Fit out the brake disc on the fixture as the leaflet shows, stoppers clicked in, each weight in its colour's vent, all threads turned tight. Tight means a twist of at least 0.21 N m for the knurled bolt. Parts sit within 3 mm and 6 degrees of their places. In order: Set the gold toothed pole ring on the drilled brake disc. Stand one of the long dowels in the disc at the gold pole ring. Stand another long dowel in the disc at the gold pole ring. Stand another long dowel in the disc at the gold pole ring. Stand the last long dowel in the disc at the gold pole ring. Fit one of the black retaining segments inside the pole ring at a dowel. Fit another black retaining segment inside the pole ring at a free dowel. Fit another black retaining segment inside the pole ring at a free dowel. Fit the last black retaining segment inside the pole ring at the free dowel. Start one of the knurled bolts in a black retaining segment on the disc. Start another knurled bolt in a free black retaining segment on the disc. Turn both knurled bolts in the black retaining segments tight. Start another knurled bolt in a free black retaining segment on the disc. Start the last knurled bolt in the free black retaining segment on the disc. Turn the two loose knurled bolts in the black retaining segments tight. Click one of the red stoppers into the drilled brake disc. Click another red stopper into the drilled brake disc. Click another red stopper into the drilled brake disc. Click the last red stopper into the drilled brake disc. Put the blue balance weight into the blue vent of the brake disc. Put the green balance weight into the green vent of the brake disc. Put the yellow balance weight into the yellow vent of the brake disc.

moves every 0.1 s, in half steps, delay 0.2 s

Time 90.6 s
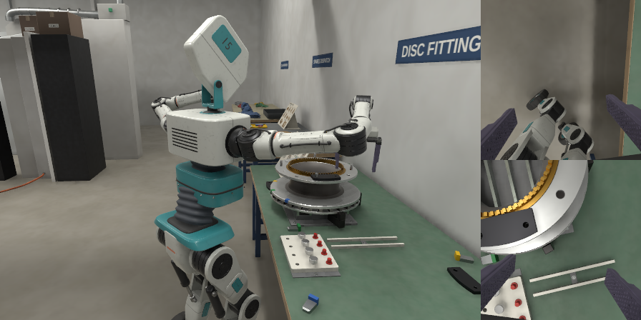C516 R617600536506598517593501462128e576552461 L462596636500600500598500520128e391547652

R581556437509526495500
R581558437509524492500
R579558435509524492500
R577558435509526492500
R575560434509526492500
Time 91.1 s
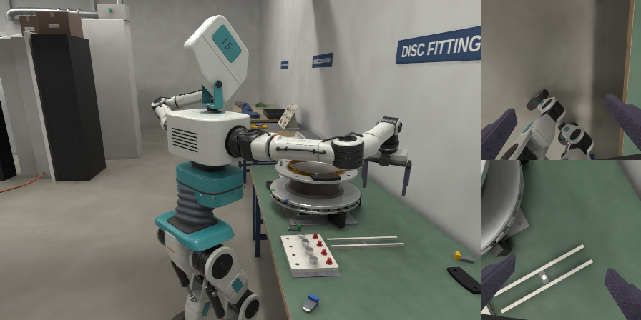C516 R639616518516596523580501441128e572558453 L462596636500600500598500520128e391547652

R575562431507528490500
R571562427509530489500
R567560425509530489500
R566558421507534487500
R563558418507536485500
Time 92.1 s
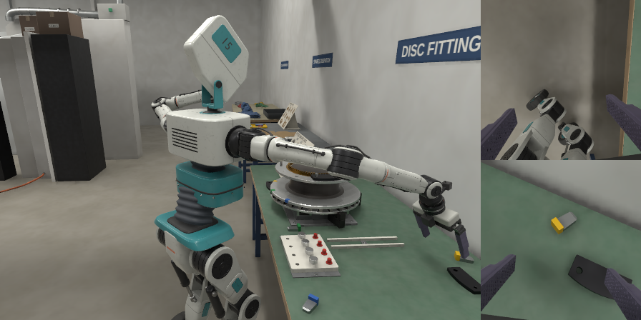C516 R674648472551585515527500404128e570565451 L462596636500600500598500520128e391547652

R518526444502528487500
R509514469500516492500
R503506489499506496500
hold
hold
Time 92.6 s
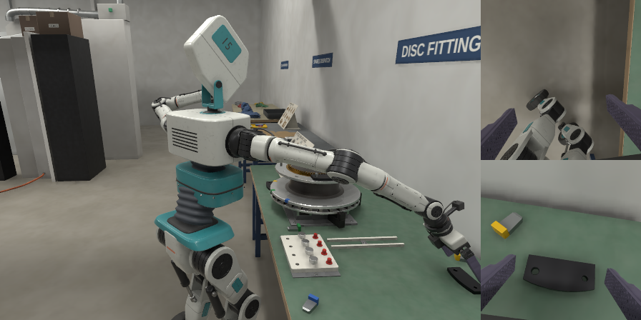C516 R679654459561579504506500400128e571567451 L462596637500600500598500520128e391547652

hold
R500500500
R503508500
R508524500500502500500
R513534502
R514536500
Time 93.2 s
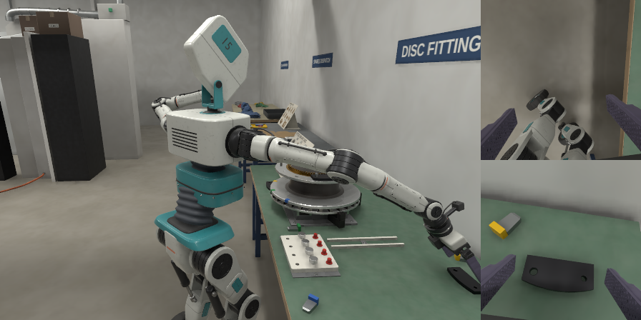C516 R679655458562579503506500400128e571567452 L462596636500600500598500520128e391547652

R513534499
R511530500
R508522500
hold
R500502500
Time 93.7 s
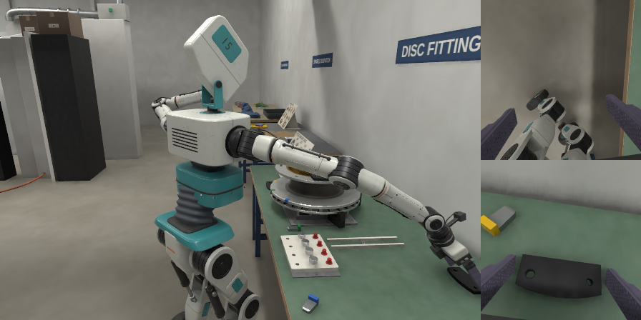C516 R682665459562579503505500400128e575576462 L462596637500600500598500520128e391547652

hold
R500500500500500500472
hold
hold
hold
R500500500
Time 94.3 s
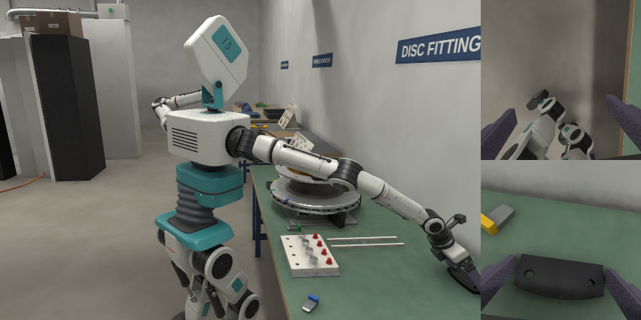C516 R683665459562579503505500400127e575577462 L462596637500600500598500520128e391547652

hold
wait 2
R498476504
R495452513
R491436534
R482436559
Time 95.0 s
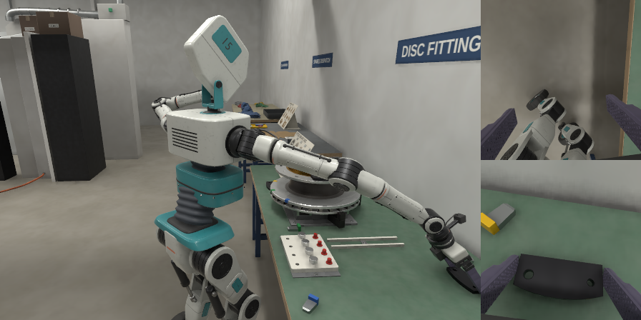C516 R682663459561579503505500400120e575572459 L462596636500600500598500520128e391547652

R474436577503500500500
R470432590
R467428595
R465426597
R461428595
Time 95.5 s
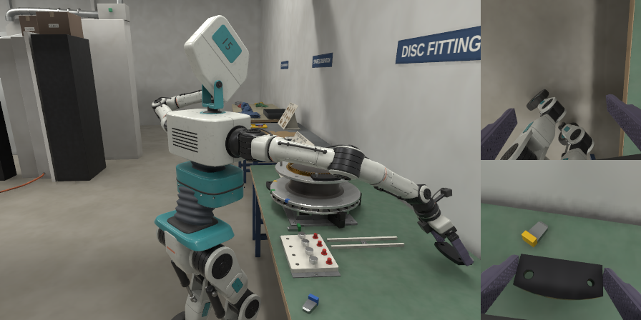C516 R676646478561579502504500400120e570563450 L462596636500600500598500520128e391547652

R457428597
R452430595
R450430595500498500500
R447432595
R443434593
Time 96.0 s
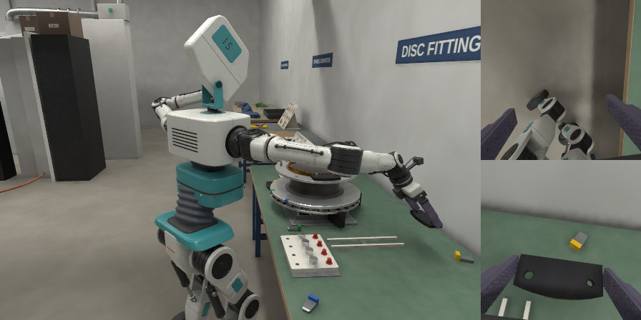C516 R665629501561579503504500400120e569561450 L462596636500600500598500520128e391547652

R440436590
R434438588e519476534
R429438587e520470539
R426438585e522470546
R422444583e521470549
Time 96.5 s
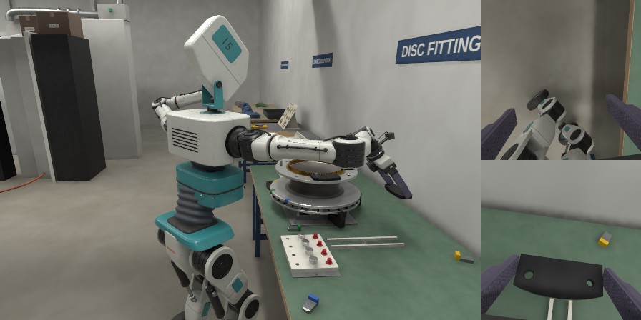C516 R649612525561579503504500400120e574557457 L462596636500600500598500520128e391547652

R417446581e520468553
R413448577e518466560
R409452573e514460564
R405454571500498500500e510454568
R402458568e507456574
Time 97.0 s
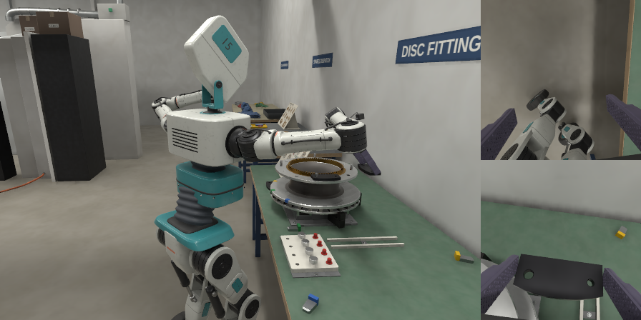C516 R625595549561579503504500400120e580546474 L462596637500600500598500520128e391547652

R398460564e502458578
R395464561e497458583
R391470557e487450585
R388476554e471430583
R384486550e456418581
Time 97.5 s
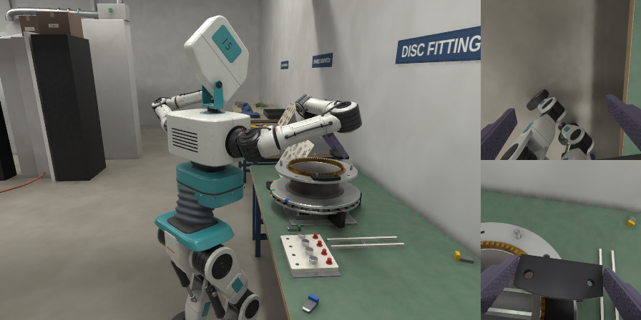C516 R601586565562579503504500400120e580536491 L462596637500600500598500520128e391547652

R383496545e451432585
R384510544e444442586
R387526544e443460593
R391538545e447486601
R397548548e449506603
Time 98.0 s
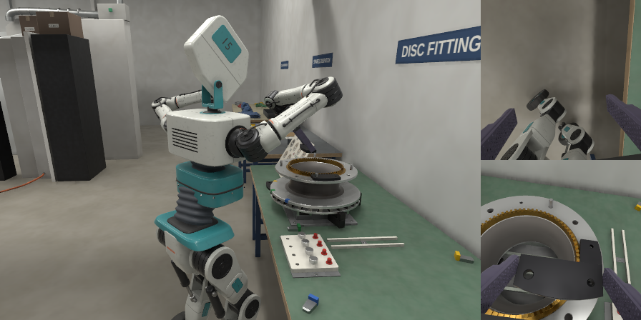C516 R570584578562579503505500400120e569517514 L462596637500600500598500520128e391547653

R405554549e447516601
R415554550e444522592
R431546544
R451532533
R471516519
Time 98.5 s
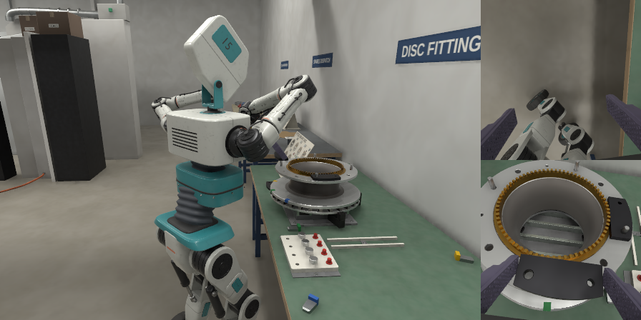C516 R543597592562579503504500400120e554519542 L462596637500600500598500520128e391547653

R490506507
hold
R499496499
hold
R508496500
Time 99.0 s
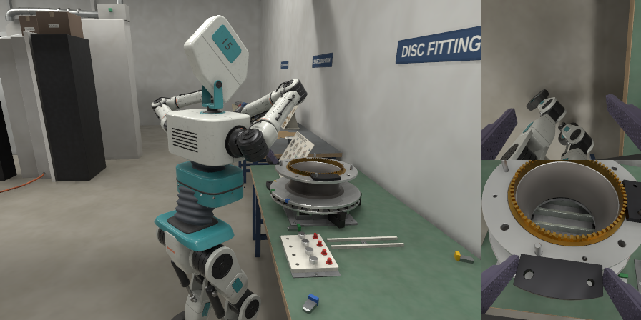C516 R537603596561579503505500400120e549522549 L462596637500600500598500520128e391547652

R525498501
R538498500
R542498501
R540500501500502497500
R537500501
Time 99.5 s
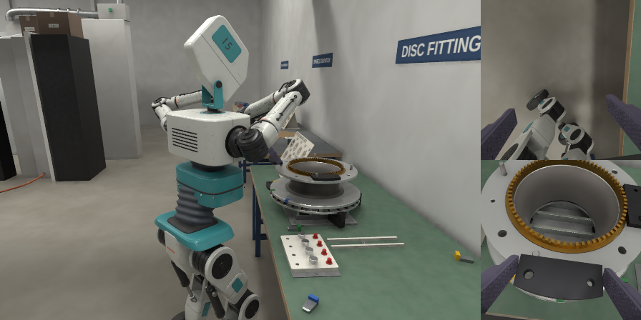C516 R542603597561579503505500400120e551522547 L462596637500600500598500520128e391547652

R528502501
R511506500
R500510500
R497512500
R500516500
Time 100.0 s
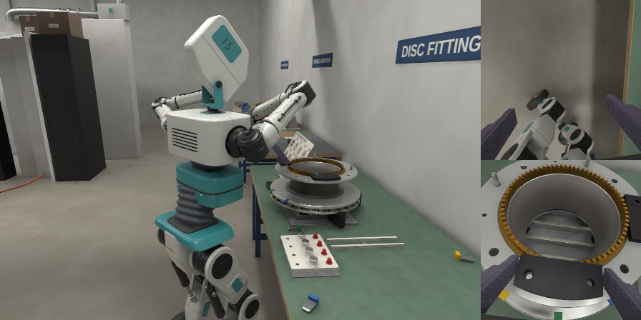C516 R550604597562579503504500400120e555523544 L462596637500600500598500520128e391547652

R500520500
R499520499
R497520500
R497516500
hold
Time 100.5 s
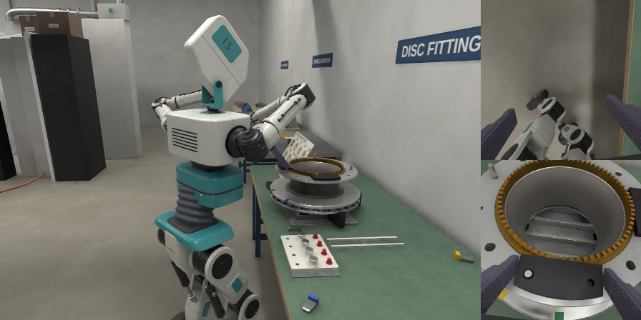C516 R550610597562579503504500400120e556526546 L462596637500600500598500520128e391547652

hold
R500500500500500500510
hold
hold
hold
R500496500
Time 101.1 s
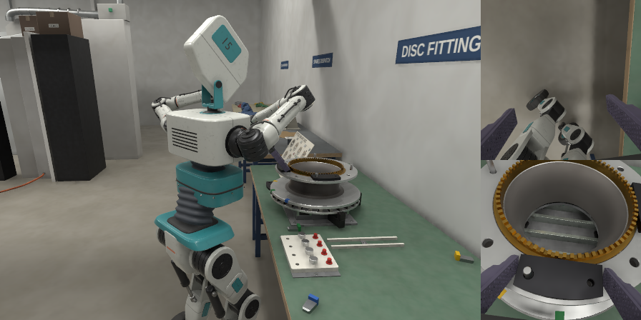C516 R550612597562579503504500400128e556527547 L462596636500600500598500520128e391547652

R500476500
R503454497500496503500
R516440485498480507500
R529432472498460513500
R539438454495444518500
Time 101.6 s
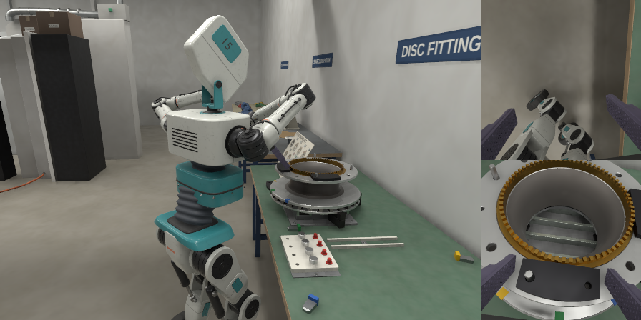C516 R550607597561579504506500400128e556524544 L462596637500600500598500520128e391547652

R545450437491436520500
R544466425490434518500
R542478413487432518500e543552316
R543488403485434517500
R543496401483434514500
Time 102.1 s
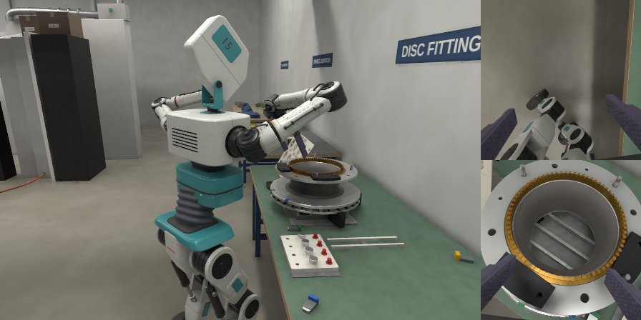C516 R562591580536589528561500421128e577527492 L462596637500600499598500520128e391547652

R546506398480434511500
R549510398479434509500
R553510399476432506500
R556510400476432504500
R559508400475432499500
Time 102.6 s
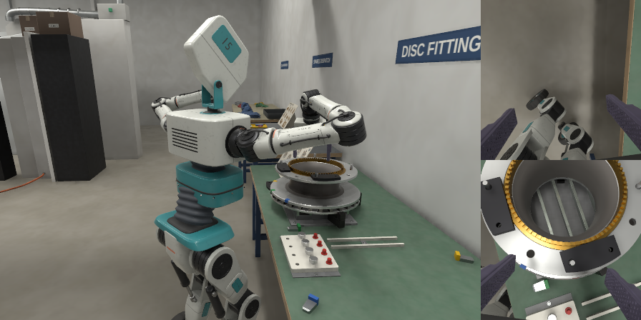C516 R575591552507596527597500474128e575546461 L462596636500600500598500520128e391547652

R559506400475434497500
R556504405476438495500e490506484
R550502414478444494500
R538500433483456494500
R527500455487472495500
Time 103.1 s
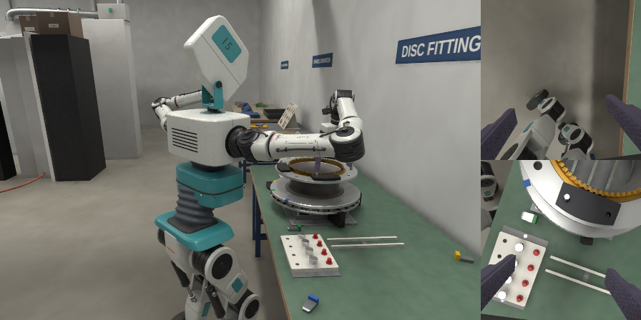C516 R588592528498600509595499532128e571551454 L462596636500600500598500520128e391547652

R515500478492486497500
R504500493
hold
hold
B501500503
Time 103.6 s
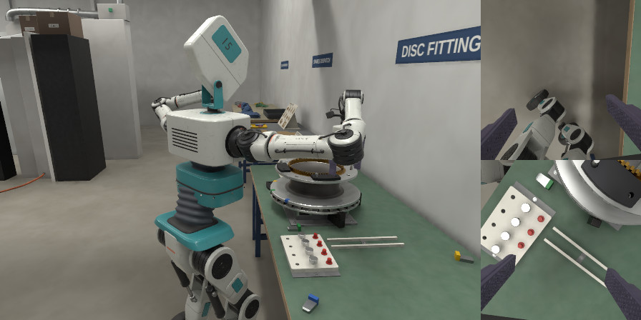C516 R594592517500600500584500554128e570552452 L462596637500600500598500520128e391547652

B502500510
B504500521
B507500533
L499500501 B510500543
R500500503 B512501551
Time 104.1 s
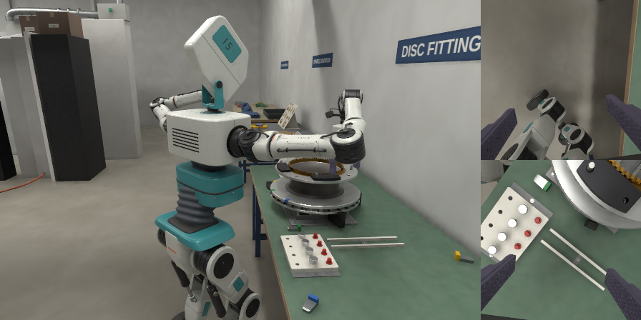C516 R596592522500600500583500556128e574552456 L459596637500600500597500523128e388547651

R500500503 B513501559
B514501565
L499500499 B515501570
R501500501 B516501574
B517501576
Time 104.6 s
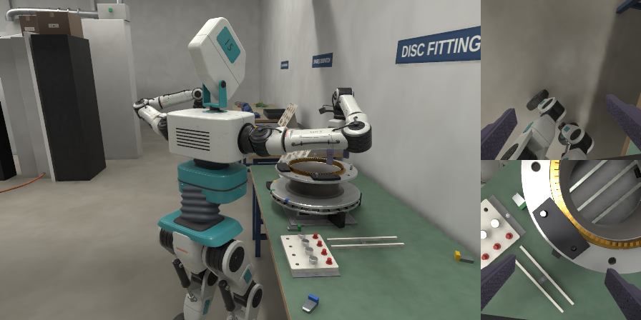C516 R599592557500600500569500572128e591552488 L441596641500600500591500543128e369547639

L499500501 B517501576
B516501574
B515501571
B514501566
B513501560
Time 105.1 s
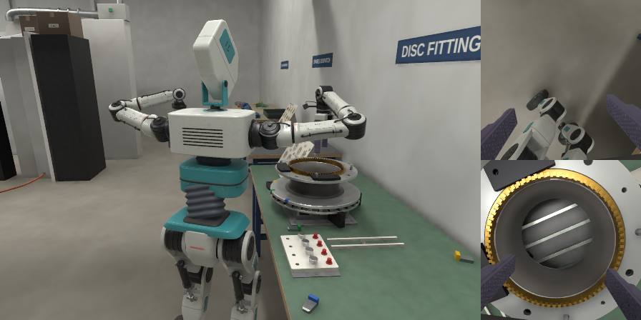C516 R591592605500600499545501589128e604552536 L416596639500600500574500567128e347547616

B511501552
B509501543
R500500497 L501500499 B507500533
B505500523
R503500497 L503500500 B503500512
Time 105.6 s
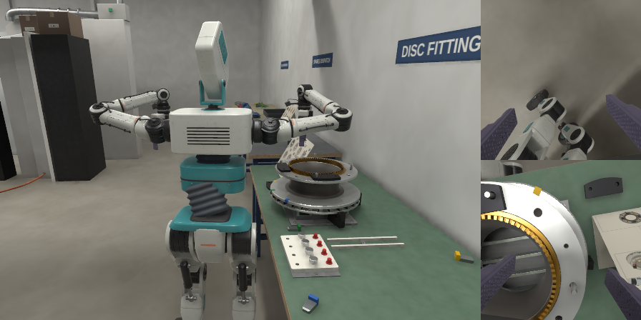C516 R576592637500600499525501597128e603552573 L398596632500600500558500582128e335547595

L501500501 B504500504
B511500501
B523500503
B535500505
B544500507
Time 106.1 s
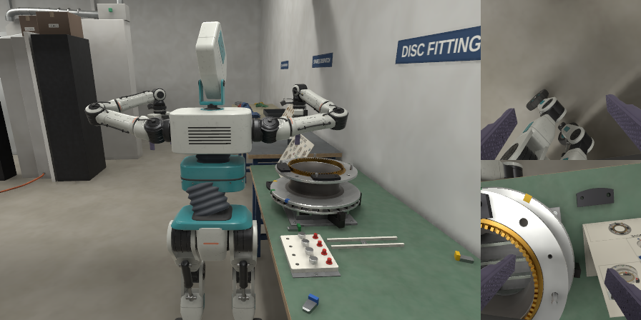C516 R572592645500600500520500598128e603552582 L395596632500600500554500584128e334547592

B552500508
B558500509
B562501509
B563501510
B562501510
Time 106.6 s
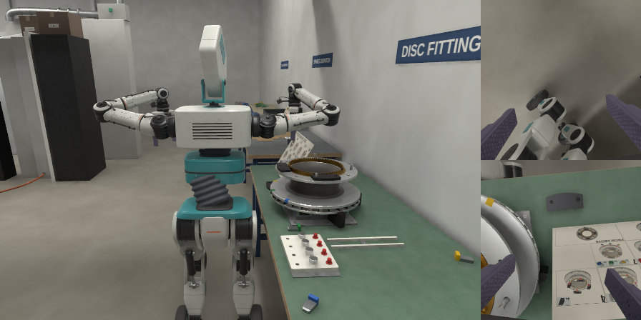C516 R569592678500600500517500599128e601552620 L392596659500600500551500586128e332547621

B558500509
B553500508
B545500507
B536500505
R500498497 B525500503
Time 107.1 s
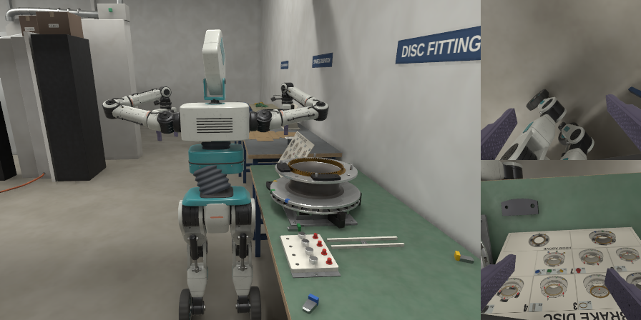C516 R565593714500600499514500599128e599552656 L388596690500600500548500588128e330547647

B514500502
hold
hold
hold
hold
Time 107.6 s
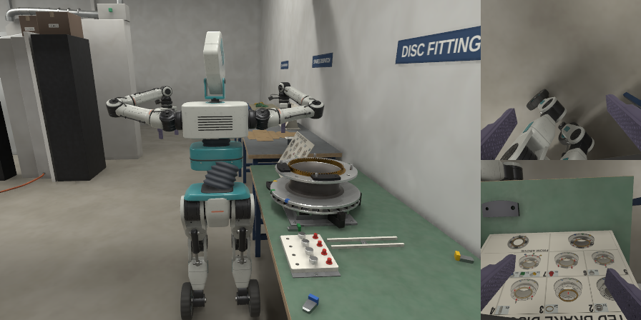C516 R563592724500600499513501599128e598552664 L387596698500600500548500588128e330547654

hold
hold
hold
R518498513
R540496528
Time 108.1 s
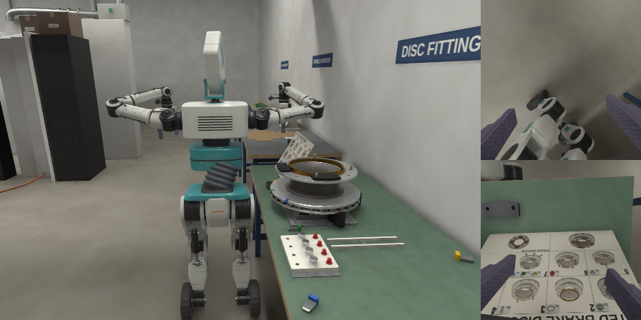C516 R563592724500600500513500599128e598552664 L387596698500600500548500588128e330547654

R563494540
R581492547
R594490546
R602490538
R608494521
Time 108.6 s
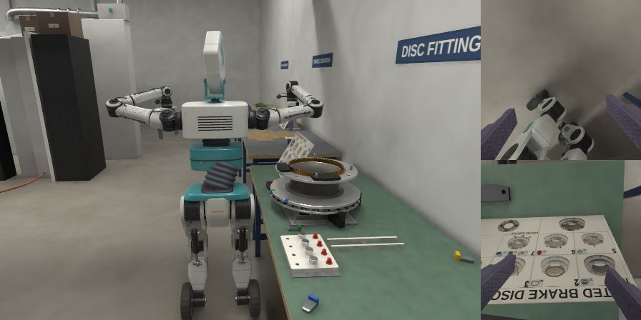C516 R582590735499600499513501599128e597551667 L387596698500600500548500588128e330547654

R610502505
R606522495
R599546494
R585570499
R569588506e502508496
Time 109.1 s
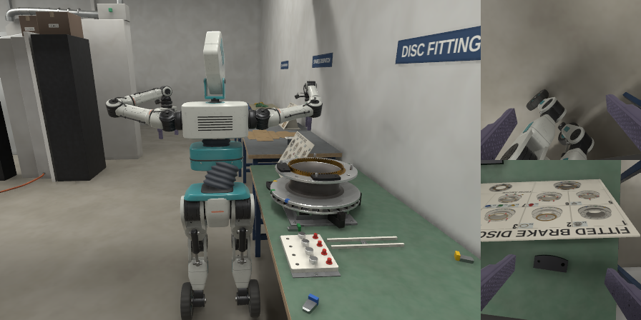C516 R608593737499600499513501599128e597551668 L387596698500600500548500588128e330547654

R552598506e503512500
R541602502
R534608495
R527610488
R520610481
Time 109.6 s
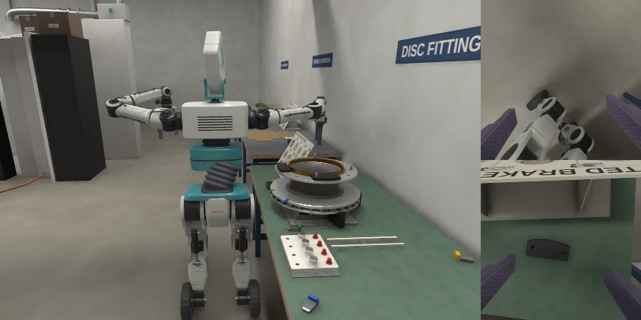C516 R624619737500600499513501599128e597555668 L387596698500600500548500588128e329547654

R515606475
R509598472
R506586469
R505564476
R502542484
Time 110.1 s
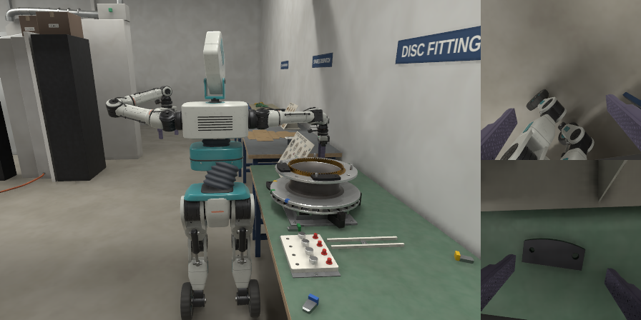C516 R629650730500600499513501599128e599563665 L387596698500600500548500588128e330547654

R500522492
hold
hold
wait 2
R500514500
R500530500
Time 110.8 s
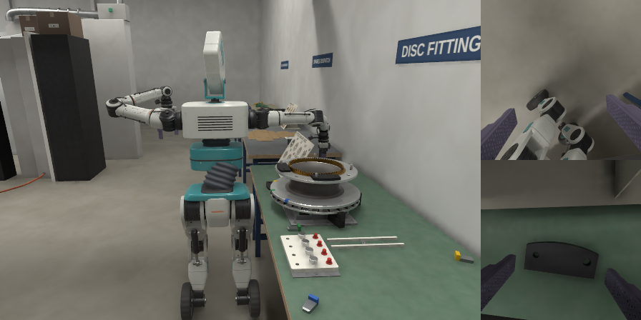C516 R629656728500600500513500599128e599564664 L387596698500600500548500588128e330547654

R500538503
R499536501
R500532500
R500526500
R500516500
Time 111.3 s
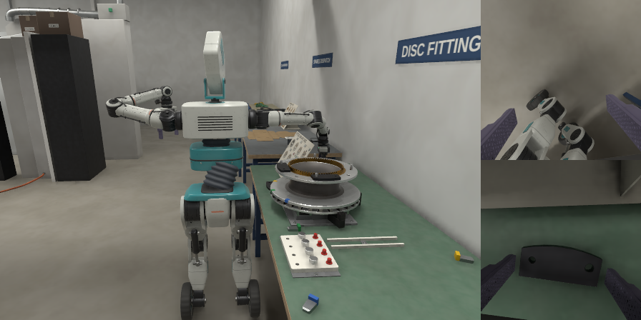C516 R629664728500600500513500599128e598566668 L387596698500600500548500588128e330547654

hold
hold
R500498500500502500472
hold
hold
